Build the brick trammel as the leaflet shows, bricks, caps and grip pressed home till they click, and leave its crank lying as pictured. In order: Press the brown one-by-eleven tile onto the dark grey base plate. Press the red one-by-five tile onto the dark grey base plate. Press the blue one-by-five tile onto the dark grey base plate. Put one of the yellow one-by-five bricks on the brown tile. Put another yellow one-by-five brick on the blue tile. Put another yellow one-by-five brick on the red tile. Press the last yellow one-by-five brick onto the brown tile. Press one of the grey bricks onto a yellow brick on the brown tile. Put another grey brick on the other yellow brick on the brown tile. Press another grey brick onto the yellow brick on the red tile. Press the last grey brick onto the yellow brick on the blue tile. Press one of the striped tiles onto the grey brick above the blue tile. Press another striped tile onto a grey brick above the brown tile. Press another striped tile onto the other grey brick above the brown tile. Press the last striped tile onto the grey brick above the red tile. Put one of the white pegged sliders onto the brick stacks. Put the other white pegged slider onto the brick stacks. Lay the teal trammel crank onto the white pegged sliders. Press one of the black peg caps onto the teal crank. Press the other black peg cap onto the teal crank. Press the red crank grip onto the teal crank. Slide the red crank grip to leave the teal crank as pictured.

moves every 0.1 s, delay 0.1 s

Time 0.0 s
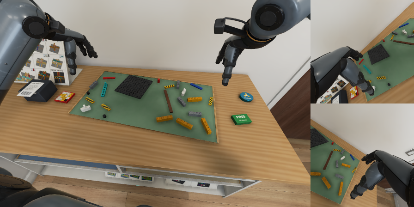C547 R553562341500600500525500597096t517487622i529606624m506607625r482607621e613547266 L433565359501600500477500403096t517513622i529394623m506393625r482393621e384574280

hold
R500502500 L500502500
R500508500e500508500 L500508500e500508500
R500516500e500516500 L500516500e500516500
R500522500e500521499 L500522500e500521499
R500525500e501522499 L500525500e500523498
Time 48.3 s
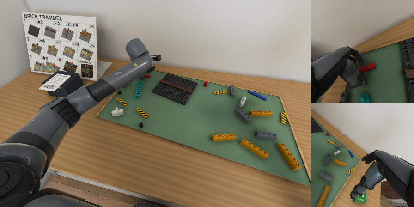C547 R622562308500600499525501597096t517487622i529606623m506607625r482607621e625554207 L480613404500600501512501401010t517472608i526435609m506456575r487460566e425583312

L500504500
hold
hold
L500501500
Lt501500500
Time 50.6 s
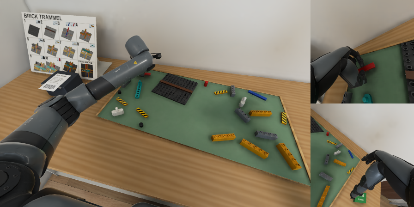C547 R622562308500600499525501597096t517487622i529606623m506607625r482607621e625554207 L481608403500600501510501401003t517469608i525443609m506456571r487459564e424580312

L512491488500520500500
L517496484499526500500
L519498482500530500500
L520499481500531500500
L519499481499531500500
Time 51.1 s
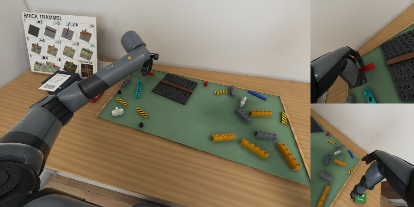C547 R622562308500600499525501597096t517487622i529606623m506607625r482607621e625554207 L488604397500600501471501404003t517469608i525443609m506456571r487459563e419580311

L520499481499531500500
L520500481500531500500e497494501
L520500481500532500500
L520500481499531500500
L520500481499531500500
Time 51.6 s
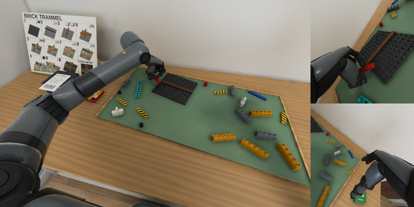C547 R622562308500600499525501597096t517487622i529606623m506607625r482607621e625554207 L499604386499600501422500437003t517469608i525443609m506456571r487459563e418578311

L520500481500532500500
L520500481500531500500
L520501481500531500500
L519503482500531500500
L518505484499529500500
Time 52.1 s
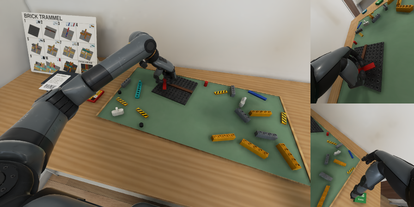C547 R622562308500600499525501597096t517487622i529606623m506607625r482607621e625554207 L510604376499600501400500492003t517469608i525443609m506456571r487459563e426576315

L515507486499526500500
L510508490500519500500
L505507495500511500500
L501504499500505500500
hold
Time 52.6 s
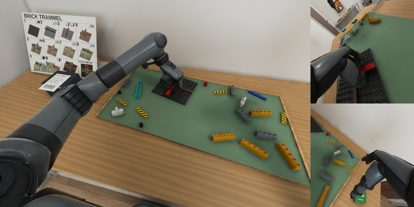C547 R622562308500600499525501597096t517487622i529606623m506607625r482607621e625554207 L517608369500600501406500533003t517469608i525443609m506456571r487459563e435575318

L500500500
hold
L500500499
L500502498501500502500
L500504498501499503500
L501504499
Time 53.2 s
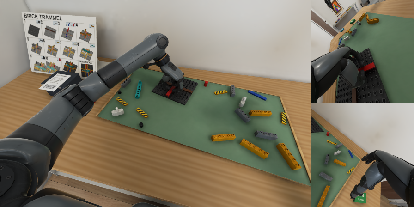C547 R622562308500600499525501597096t517487622i529606623m506607625r482607621e625554207 L518609369498600501406498534003t517469608i525443609m506456571r487459563e436575318

L501504500
L500503500
L500502501
hold
L500502501
hold
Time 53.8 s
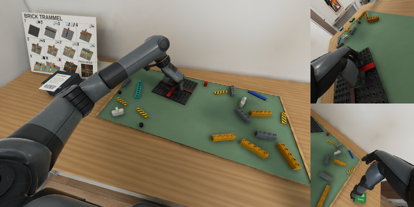C547 R622562308500600499525500597096t517487622i529606623m506607625r482607621e625554207 L518610369497600501406497533003t517469608i525443609m506456571r487459563e436576318

L500502501
hold
hold
L500501501
hold
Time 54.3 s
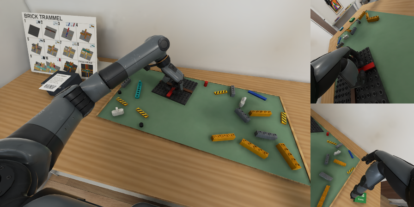C547 R622562308500600499525501597096t517487622i529606623m506607625r482607621e625554207 L518611369497600502406497533003t517469607i525443609m506456571r487459563e437576318

L499500501
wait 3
L500500500t501499500i500501500
Lt500501500i500501500
Li500499500
Lt500502500i500498500
L500497500499500499500t500503500i500497500
L500495501499500497500i500495500m500500501r500500501
L500496501t500501500m500500502r500501502
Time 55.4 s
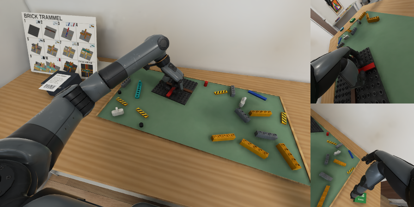C547 R622562308500600499525501597096t517487622i529606623m506607625r482607621e625554207 L518610369498600501406498533006t517471607i525441609m506456571r487459563e437576318

L499499500t500499500m500500503r500501503
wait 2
Lt500497500i500503500m500500501
Lt500495500i499505500
Lt500495500
Li499505500
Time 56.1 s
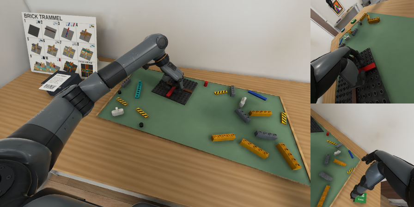C547 R622562308500600499525501597096t517487622i529606623m506607625r482607621e625554207 L518609369500600501406500533004t517469608i525440609m506456575r487460566e436576318

Lt500498500i499505500
Lt500498500i499505500
Lt500497500i499505500
Lt500496500i500504500
Lt500496500
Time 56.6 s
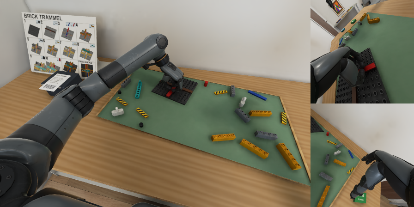C547 R622562308500600499525501597096t517487622i529606623m506607625r482607621e625554207 L518609369500600501406500533000t517464608i524447609m506456575r487460566e436576318

L500505500t500496500
L499511500t500496500
L499514500t501498499i500504498m500500499
L498519501499500500500t501493496i499509494m500500497r500500498
L498517501t503488493i499513491r500500497
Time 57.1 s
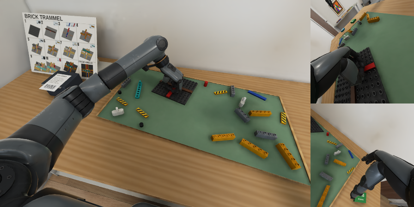C547 R622562308500600500525500597096t517487622i529606623m506607625r482607621e625554207 L518611370500600501406500533000t517460607i524449609m506456575r487460566e436577318

Lt503487494i499513492m500500497
Lm500500497r500500497
Lt503488495i499512493m500500497r500500497
Lm500500497
Lm500500497r500500497
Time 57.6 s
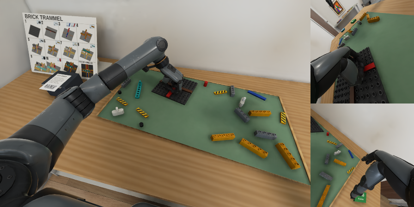C547 R622562308500600500525500597096t517487622i529606623m506607625r482607621e625554208 L518611370501600501406501533000t516459605i524451606m506456569r487460562e437577318

L497513501
L499505501t503493497i500506496m500500501r500499500
L499495500t501503501i500495501m500500505r500500504
L498486498500499500500t501511503i501487502m500500506r500501506
L494480494500498500500t501511502i501487502m500500506r500500506
L482479485500496500500
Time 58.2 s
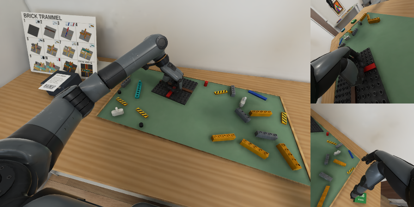C547 R622562308500600499525501597096t517487622i529606623m506607625r482607621e625554206 L518608369500600500405500533000t517462606i525447607m506456571r487460563e436576317

L469482477500494500500e458501488
L458487470500493500500
L453491466500493500500
L453487464499493500500
L453481464499492500500
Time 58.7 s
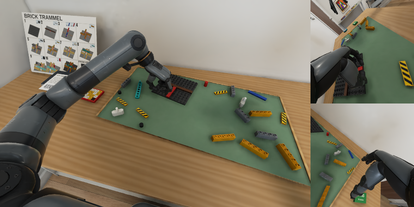C547 R622562308500600499525501597096t517487622i529606623m506607625r482607621e625554207 L498599354501600501402500521007t517470607i525437609m506456575r487460567e407577305

L454478465499492500500
L455478466499492501500
L458480468499493501500
L462483471499494501500
L472487479499496500500
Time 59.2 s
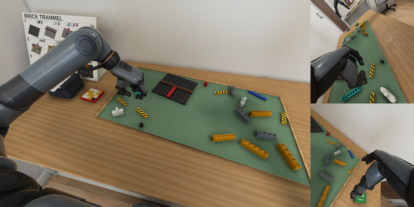C547 R622563308500600499525501597096t517487622i529606623m506607625r482607621e625554207 L476588337501600501400500507007t517470607i525437609m506456575r487460567e388571288

L482491486499497500500
L491496494
L497499499
hold
hold
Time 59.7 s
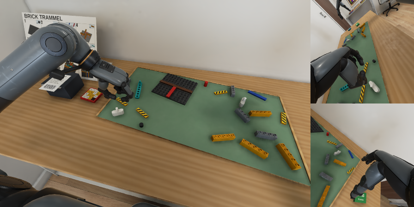C547 R622563308500600499525501597096t517487622i529606623m506607625r482607621e625554207 L467584331501600501400501502007t517470607i525437609m506456575r487460567e382569278

hold
Rm500493500r500499500
Rm500467495r502480501
Rm500444474r504448488
Ri500499500m500447458r505437459
Rm500469460r503455448
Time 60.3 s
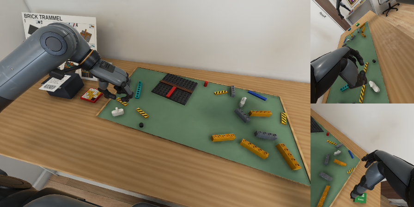C547 R622563308500600499525501597086t517487622i529606623m506575619r484585622e625554207 L467584331500600501400500502007t517470607i525437609m506456575r487460567e382569279

Rm500490476r501482458
Rm500497491r500498481
Rm500499494r500500493
hold
R499500501501500501500r500500499
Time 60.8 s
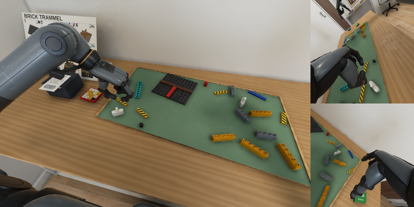C547 R622563308500600499525501597070t517487622i529605624m506543578r487540568e625554207 L467584331500600501400500502007t517470607i525437609m506456575r487460567e382569279

R497500504502501503500
R493501508503502506500
R489501512505503510500
R486501516507505514500
R483500520509506518500e500508504
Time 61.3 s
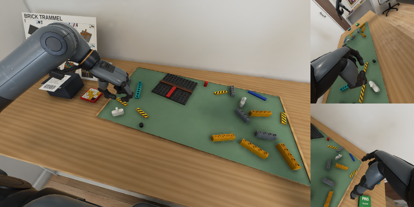C547 R618563313488599506529498596071t517487622i529605624m506544575r487540567e625556208 L467584331500600501400500502007t517470607i525437609m506456575r487460567e382569279

R480499523510507521500e500507504
R476496525510508525500e501509506
R474494528510509530500e501512509 Le500501501
R474489531510511535500e500513510
R474485531509512539500e500512510
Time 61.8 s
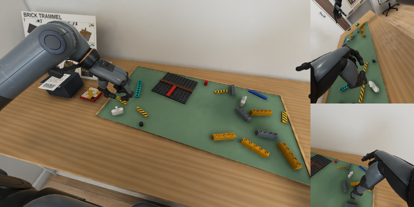C547 R604560327447580528545499589071t517487622i529605624m506544575r487540567e625561212 L467584331500600501400500502007t517470607i525437609m506456575r487460567e382568278

R475484531508512543500e499516513
R478480533507512548500e499515513
R483479534504513552500e498515517
R489480534501513555500e498515517
R494482534499512558500e497514519
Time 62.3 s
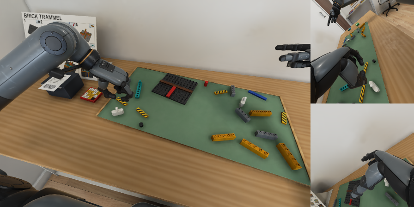C547 R591547347415510551551535578071t517487622i529605624m506544575r487540567e625568221 L467584331500600501400500502007t517470607i525437609m506456575r487460567e381568279

R500489534497512560500e496514520
R505496536494512562500e495513523
R509505536492512563500e495511523
R511515535491512564500e494509524
R513524532491512564500e493507524
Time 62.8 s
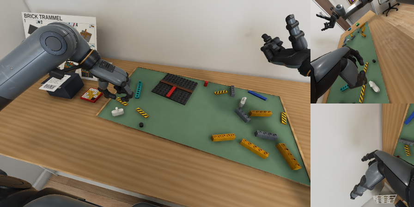C547 R593541365456442569505574567071t517487622i529605624m506544575r487540567e623574231 L467584331500600501400500502007t517470607i525437609m506456575r487460567e381568279

R516529529491513563500
R520532525492516563500e493503524
R525530520495519562500e492502524
R529526514498521561500e492500523
R532520508502523560500e492498522
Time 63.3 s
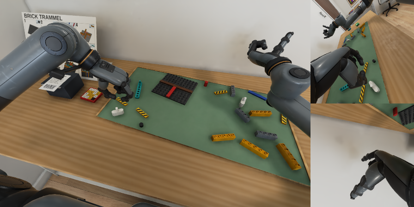C547 R608558381557461573440540569071t517487622i529605624m506544575r487540567e617577247 L467584331500600501400500502007t517470607i525437609m506456575r487460567e382568278

R533517502505526559500e492498521
R532514497507527556500e492498520
R529512493508528554500e492498518
R524511489509530552500e492496517
R517511487509530548500e491497517
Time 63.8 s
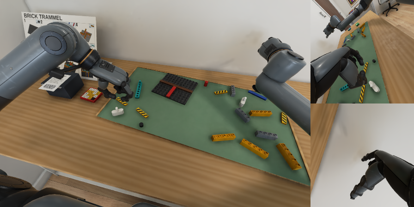C547 R625568380587533538467479592071t517487622i529605624m506544575r487540567e614576256 L467584331500600501400500502007t517470607i525437609m506456575r487460567e382568279

R511511486509529544500e492497515
R505511486507528540500e492498513
R500510487505526535500e493496513
R496509488504524531500e494496511
R493507488502522527500e494497510
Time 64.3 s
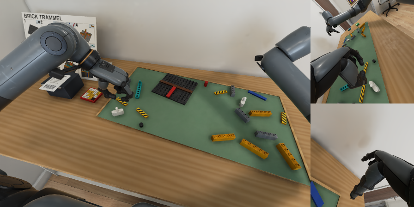C547 R628577371542590508548470583071t517487622i529605624m506544575r487540567e609574264 L467584331500600501400500502007t517470607i525437609m506456575r487460567e382568279

R491505489501520523500e494497510
R491504491500517519500e495497507
R492503492499514515500e495497507
R493502494499511511500e496498505
R495502495499508508500e498498504
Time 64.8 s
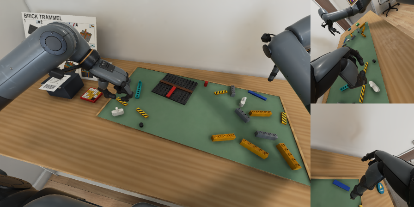C547 R623580366509600501578492562071t517487622i529605624m506544575r487540567e607573268 L467584331500600501400500502007t517470607i525437609m506456575r487460567e382568279

R497501497499505505500
R498500498500502503500
R499500499500501501500
hold
hold
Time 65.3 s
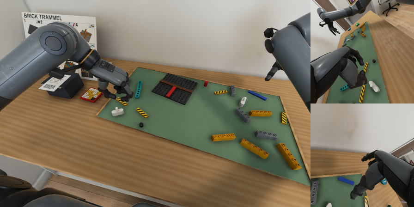C547 R621581364500600500584500555071t517487622i529605624m506544575r487540567e606573269 L467584331500600501400500502007t517470607i525437609m506456575r487460567e382568279

R500508500t500505501i499490501
R500518500t500510502i499485501
R501525500t500511502i499484498
R501528500t500511500i499487491
R500529500t500511495i499487485
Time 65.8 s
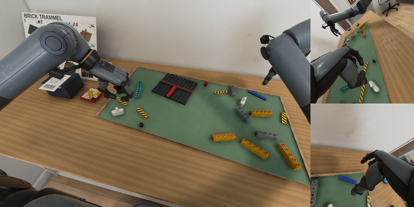C547 R621587364500600500584500555055t517495624i528591624m506544575r487540567e606576267 L467584331500600501400500502007t517470607i525437609m506456575r487460567e382568279

R500528500t500510491i499489487
R500525500t500512485i499490492
R500521500t500511488i499490498
R500512500t500511492i500495500
Rt500510497i500496500
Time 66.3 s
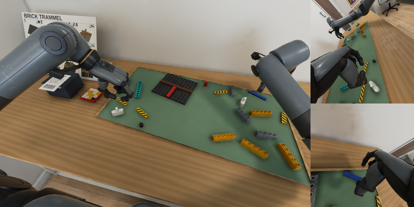C547 R621602364500600500583500555028t517514611i526572609m506544575r487540567e605583264 L467584331500600501400500502007t517470607i525437609m506456575r487460567e382568279

Rt500501499i500497500
Rt500501499i499495498m500500498r500500498
Rt500501500i500499500m500501500r500501500
Rt500503500r500500501
Rt500504500i500502501m500500501r500500501
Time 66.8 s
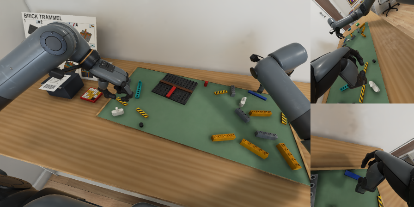C547 R621603364500600500583500555018t517521608i526566608m506544574r487540566e605583264 L467584331500600501400500502007t517470607i525437609m506456575r487460567e382568279

Rt500501500i500499500
Rt500502500i500501500
hold
Ri500501500
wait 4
R499507500
R497514500e500503497
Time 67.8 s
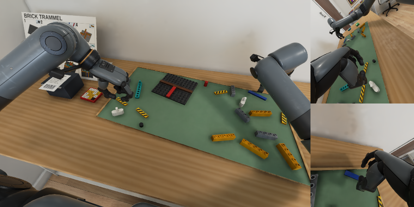C547 R621604364500600500584500555015t517525608i526568609m506544575r487540567e605583264 L467584331500600501400500502007t517470607i525437609m506456575r487460567e382568279

R496515500
R496513500
R497510499
R497506500500501500500
R498503500
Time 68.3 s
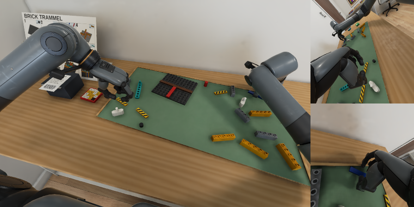C547 R619610364500600500584500555015t517525608i526568609m506544575r487540567e605586262 L467584331500600501400500502007t517470607i525437609m506456575r487460567e382568278

hold
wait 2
R501500500
R502502500
R502503500
R502503500
